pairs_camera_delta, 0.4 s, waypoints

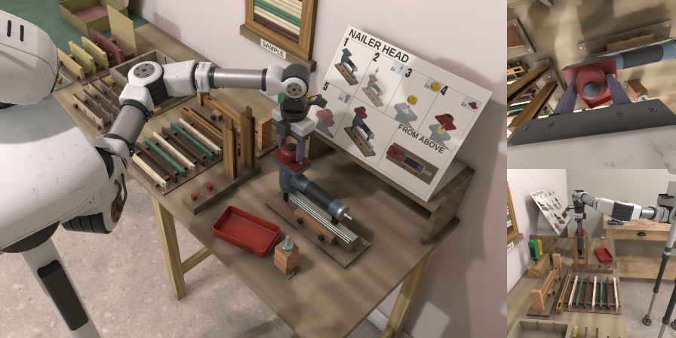R 101 -50 1318, 0 71 70, 68 51 -52, 53. Base. Camera 1110, 0 -71 -70

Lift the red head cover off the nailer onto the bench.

position x=+2 y=-24 z=-30 grip=-10
